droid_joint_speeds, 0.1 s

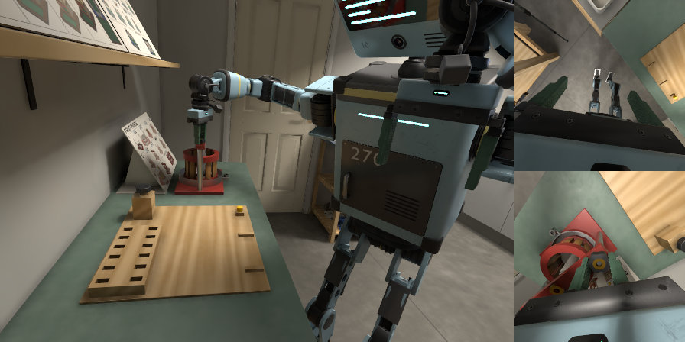R joints 85 106 -68 100 -84 90 -123, 281 -633 232, 0 0 -100, 88 47 0, 33. L joints 116 36 -67 108 107 -114 78, 402 159 384, 0 0 -100, 0 -100 0, 110. Torso joints 480. Base. Camera 852 258 494, -67 -66 -34, -72 69 8

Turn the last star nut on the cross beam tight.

[-0.17, 0.02, 0.12, -0.01, 0.04, -0.05, 2.12, 0.79, 0.00, 0.00, 0.00, -0.01, 0.00, 0.00, 0.00, 0.00, -0.001, 0.000, 0.000, 0.00]
